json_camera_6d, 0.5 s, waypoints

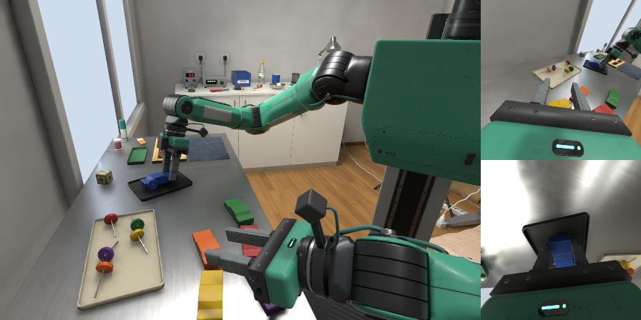R -219 44 840, -17 98 14, 64 22 -74, 40. L -22 125 399, -85 0 53, 49 -36 79, 44. Camera 1238, 2 -91 -41
{"right": {"position": [-0.219, 0.044, 0.840], "rotation": [0.750, 0.041, 0.660, 0.638, 0.217, -0.739], "gripper": 0.040}, "left": {"position": [-0.022, 0.125, 0.399], "rotation": [-0.191, -0.934, -0.300, 0.493, -0.356, 0.794], "gripper": 0.044}}

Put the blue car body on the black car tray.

{"right": {"position": [-0.219, 0.050, 0.844], "rotation": [0.750, 0.044, 0.660, 0.638, 0.218, -0.739], "gripper": 0.030}, "left": {"position": [-0.022, 0.125, 0.399], "rotation": [-0.190, -0.935, -0.300, 0.493, -0.355, 0.794], "gripper": 0.044}}
